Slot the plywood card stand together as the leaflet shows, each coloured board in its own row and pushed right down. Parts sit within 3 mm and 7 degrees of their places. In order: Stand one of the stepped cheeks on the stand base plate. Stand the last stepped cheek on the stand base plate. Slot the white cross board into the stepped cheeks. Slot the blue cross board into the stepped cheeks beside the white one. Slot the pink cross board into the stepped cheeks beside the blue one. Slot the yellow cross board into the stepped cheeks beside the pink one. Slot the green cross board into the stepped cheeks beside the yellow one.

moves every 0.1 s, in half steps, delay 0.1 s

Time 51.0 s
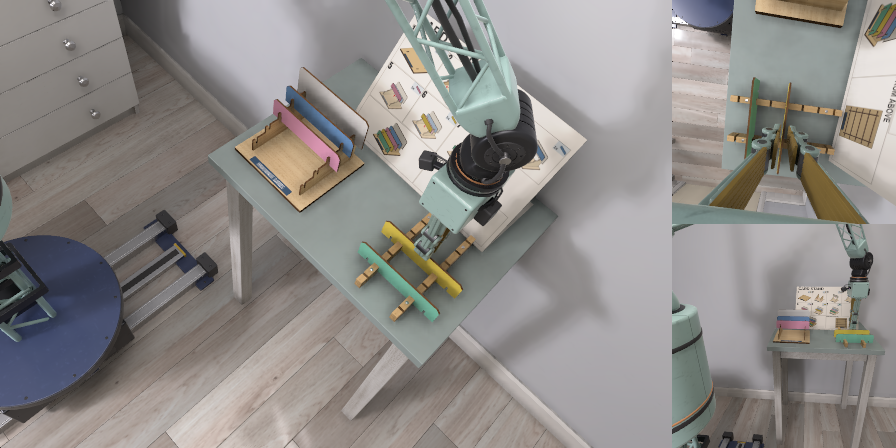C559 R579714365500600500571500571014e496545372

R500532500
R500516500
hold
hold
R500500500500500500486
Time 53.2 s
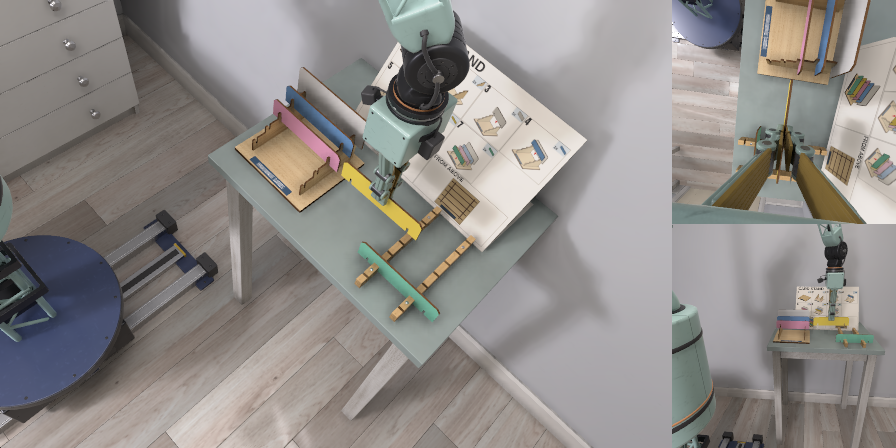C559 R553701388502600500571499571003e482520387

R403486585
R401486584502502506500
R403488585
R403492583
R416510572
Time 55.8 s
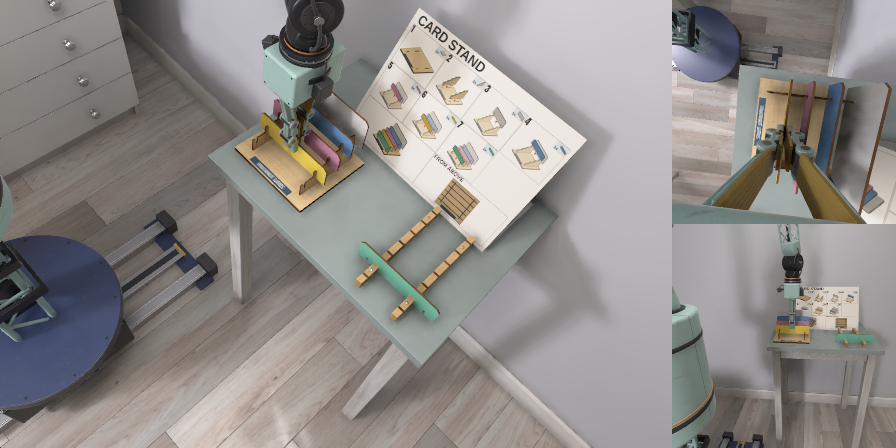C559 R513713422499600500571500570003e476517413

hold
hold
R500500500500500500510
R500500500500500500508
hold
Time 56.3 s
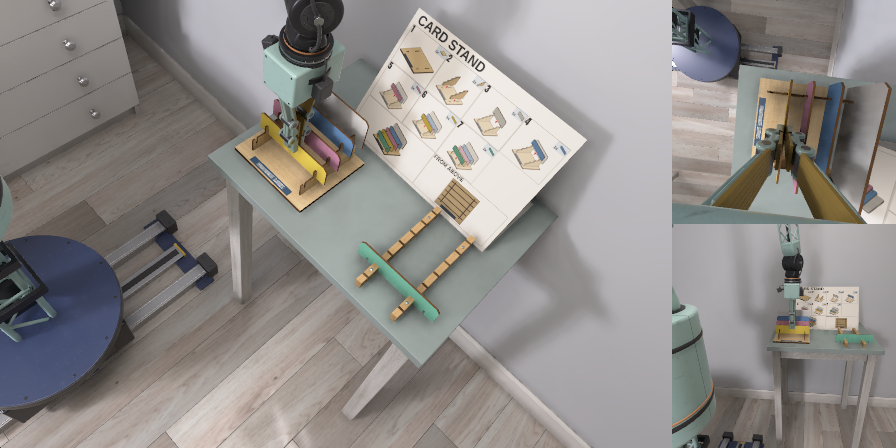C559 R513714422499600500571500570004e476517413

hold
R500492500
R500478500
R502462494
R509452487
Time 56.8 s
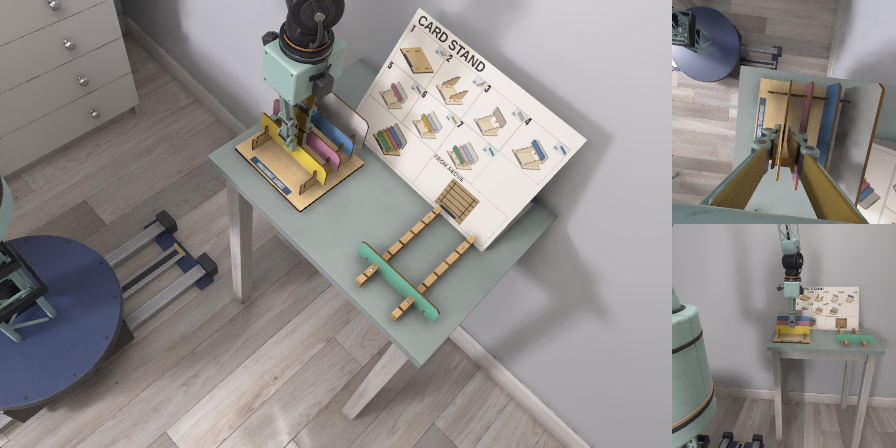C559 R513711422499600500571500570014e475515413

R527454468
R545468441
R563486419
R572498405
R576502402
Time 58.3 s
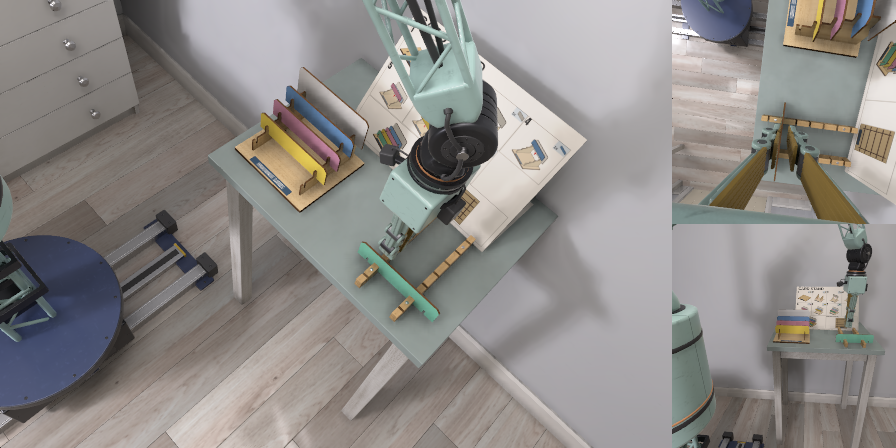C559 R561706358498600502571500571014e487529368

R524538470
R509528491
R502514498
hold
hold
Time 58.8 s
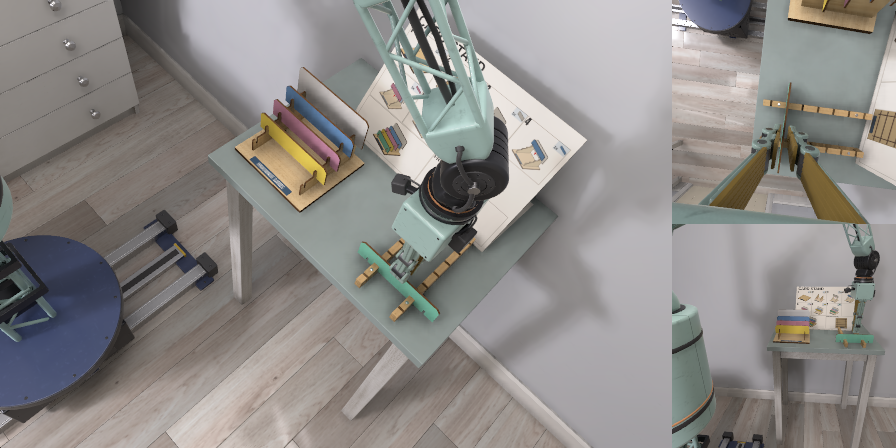C559 R566712352499600501571500571014e491538363

hold
hold
hold
R500518502
R500534502
R500542502
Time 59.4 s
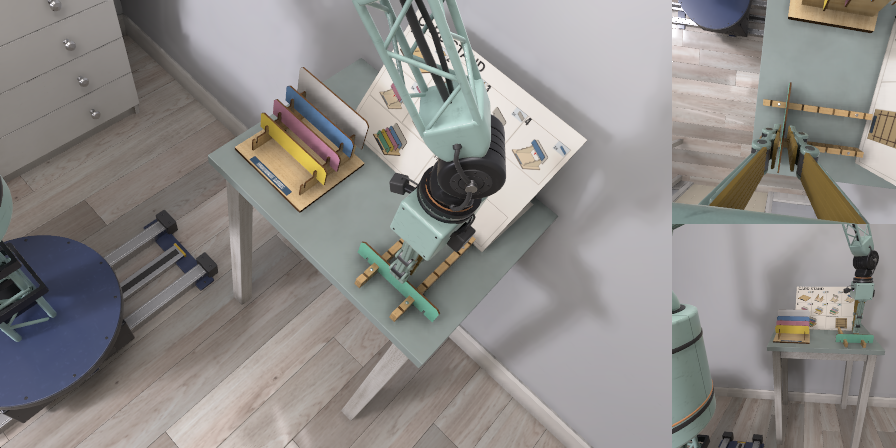C559 R566713352500600500571500571014e491538363

R500532500
R500518500
hold
hold
R500498500500500500486
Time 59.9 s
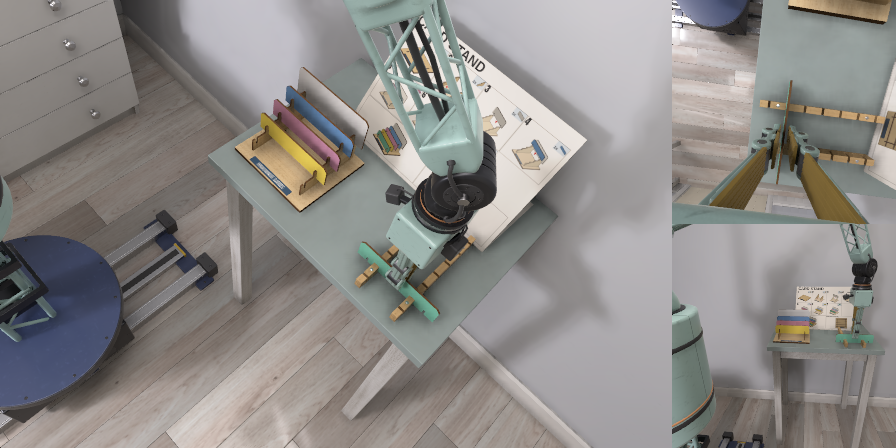C559 R566720353500600500571500571014e494543363

hold
hold
hold
hold
hold
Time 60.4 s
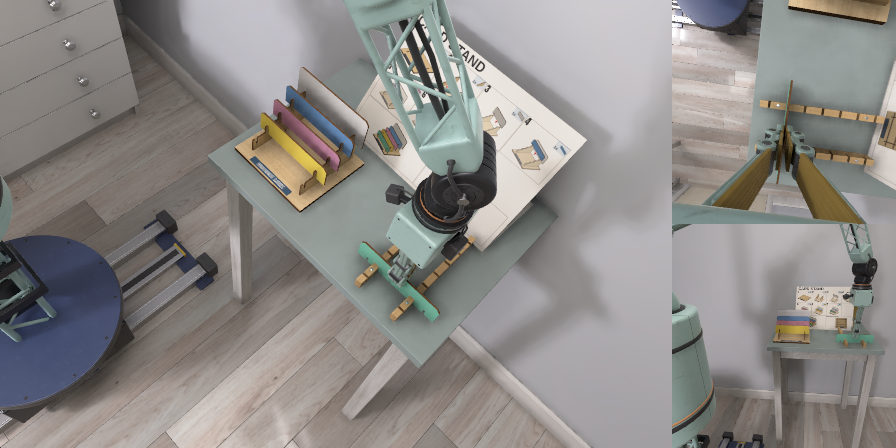C559 R566720353500600500571500571003e494543363

R500486500
R500470500
R496450504
R489444513
R467446536
R443458560
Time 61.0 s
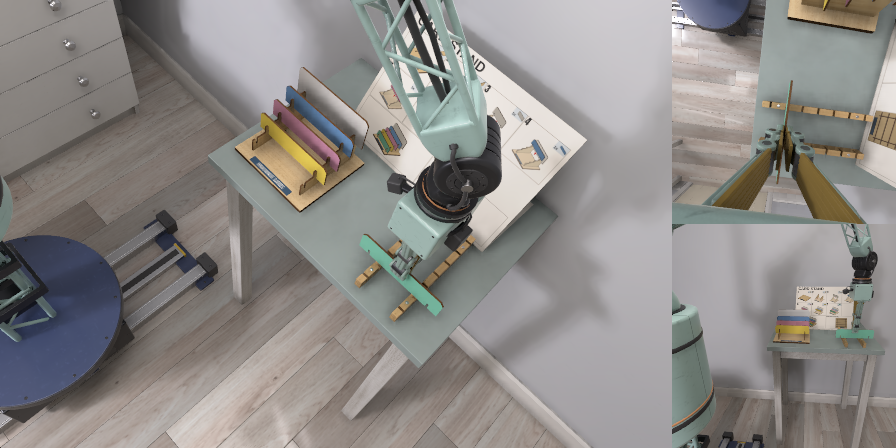C559 R566713353500600500571500571003e490536364

R426474578
R419484588
R415490592
R413492591
R415492592
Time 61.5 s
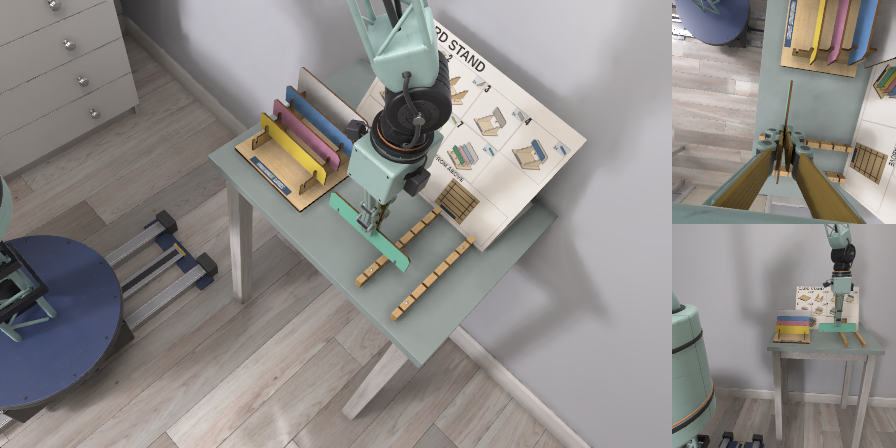C559 R547705373502600499571499571003e482520377

R415492592
R415492592
R413492591
R415494592504502504500
R415496590
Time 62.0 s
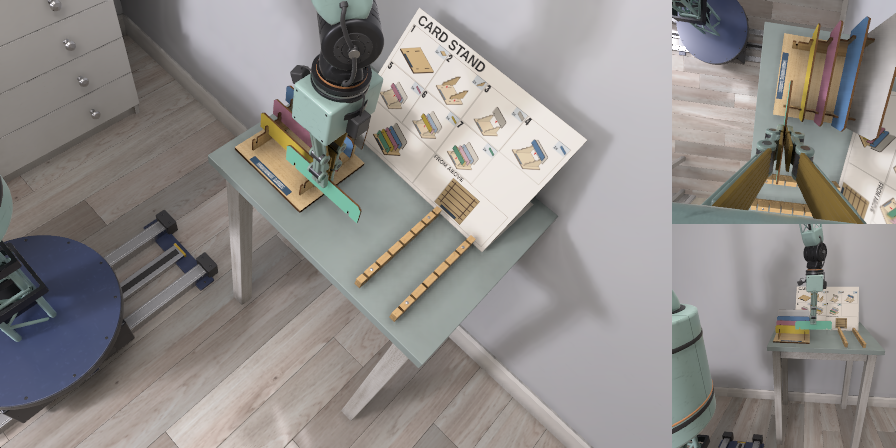C559 R527703394502600499571499571003e474510394

R423508582
R434522569
R458534543
R480534519
R496522504
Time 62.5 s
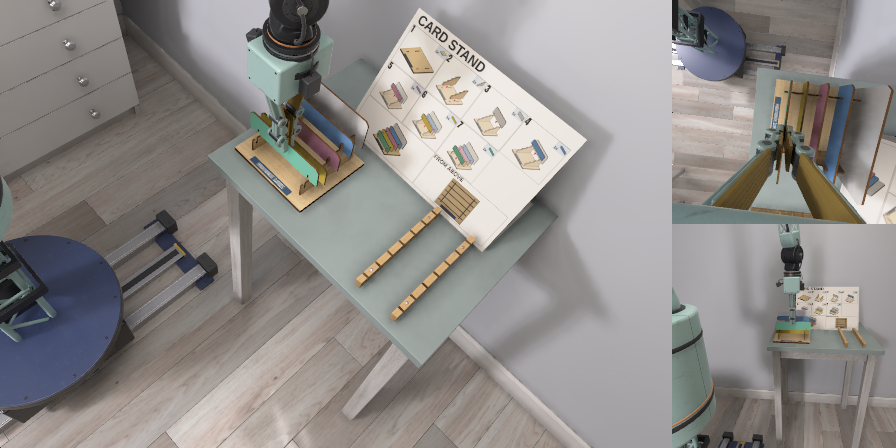C559 R508705415501600500572500570003e471509409

hold
hold
R500500500
hold
hold
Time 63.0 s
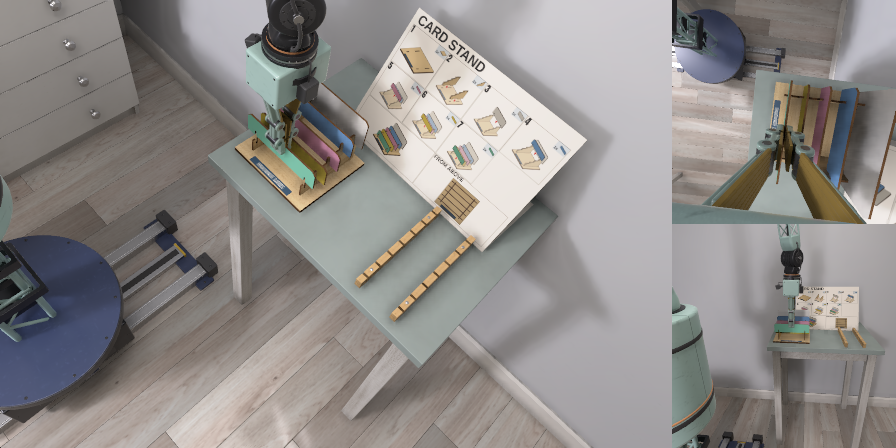C559 R506708416500600501572500570003e472511409

hold
R500512500
R500522500
R502530500
R500530500
R500526500
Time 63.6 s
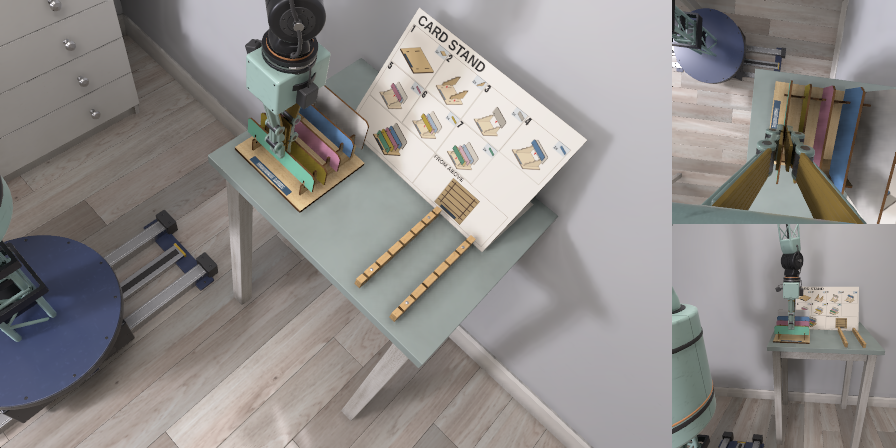C559 R506712416499600501572500570003e475514409

R500524500
R500518500
R500516500
hold
R500502500
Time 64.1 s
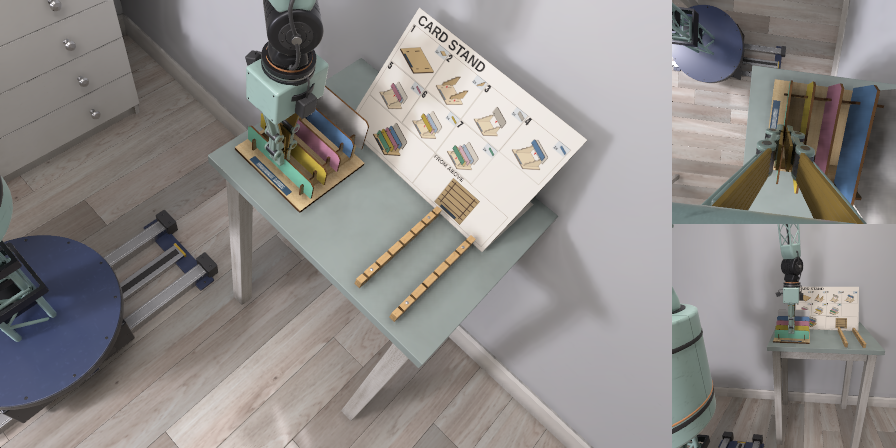C559 R506718416499600501571500570003e478519410

hold
hold
R500500502500500500510
R500500500500500500508
hold
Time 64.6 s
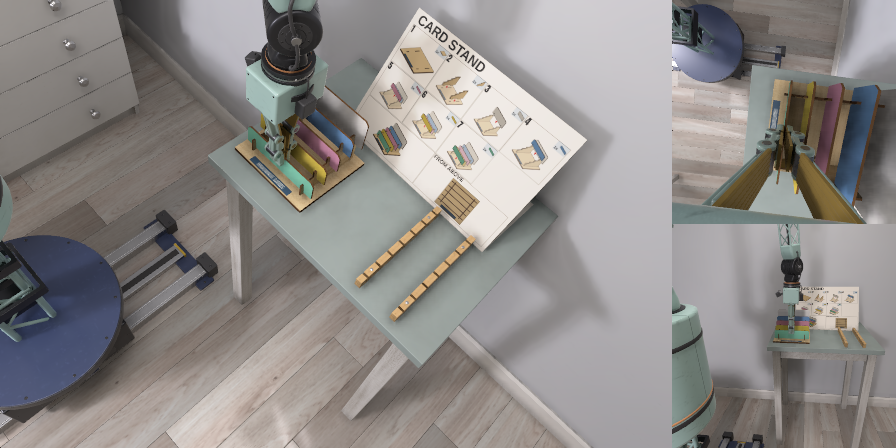C559 R506718416500600501571500570003e478519410

hold
R500498500
R500486502
R500466500
R500434500
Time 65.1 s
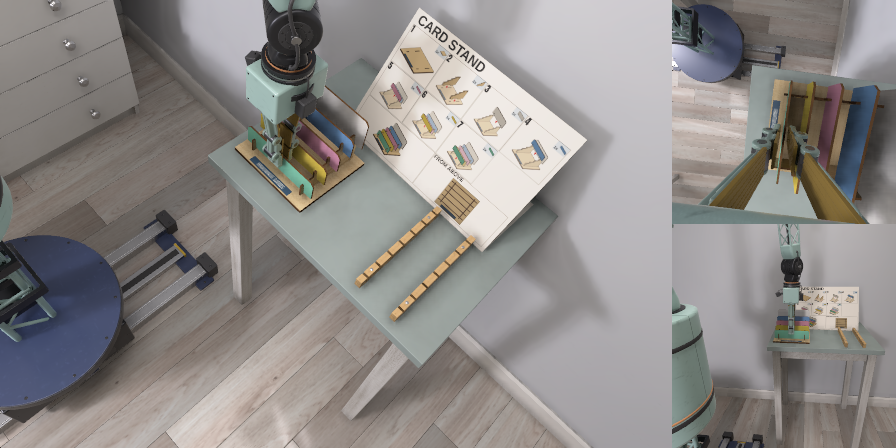C559 R506717416500600501571500570014e478518410

R500408500500500500526
R498394500
R500398500
R502422500
R502450500
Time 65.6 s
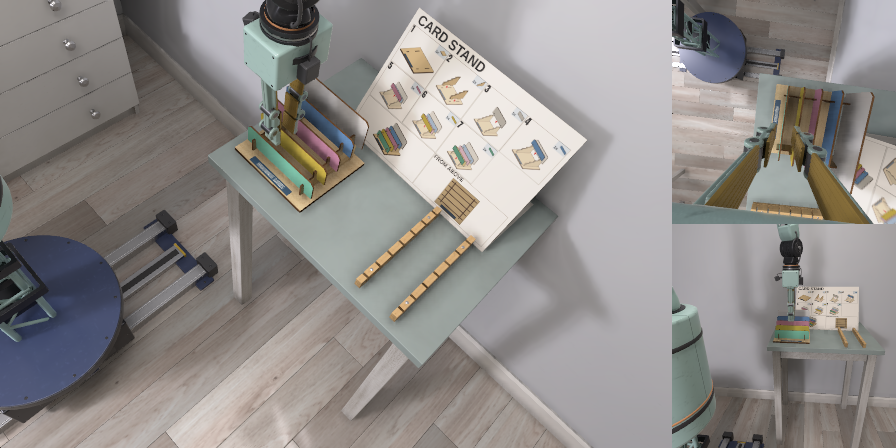C559 R506695416501600501571499570038e463500407

R502478500
hold
hold
hold
hold
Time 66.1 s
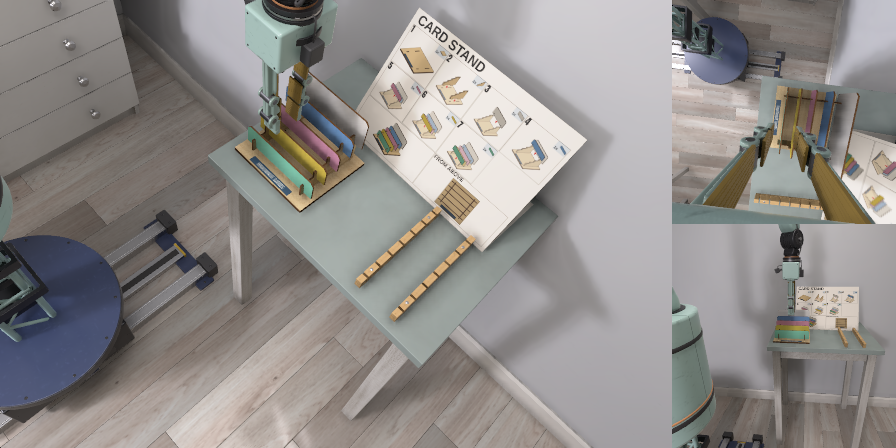C559 R506688416500600501571500570040e459496406

hold
hold
hold
hold
hold
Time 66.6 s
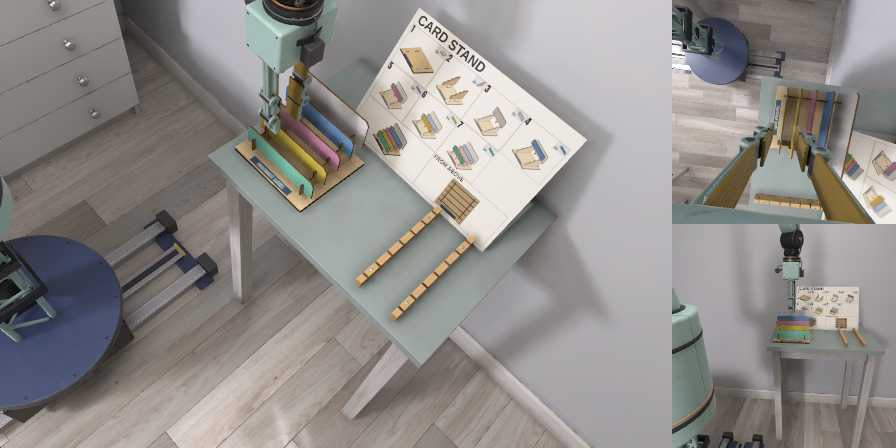C559 R506688416500600501571500570040e459496406

hold
hold
hold
hold
hold
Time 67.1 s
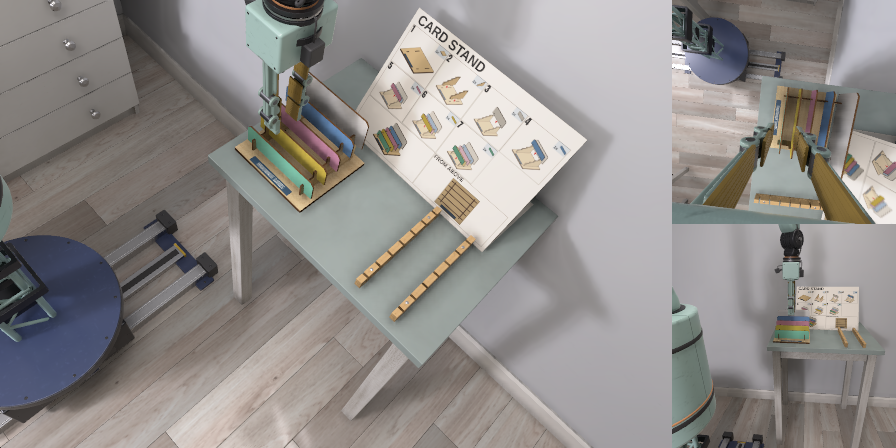C559 R506688416500600501571500570040e459496406

done
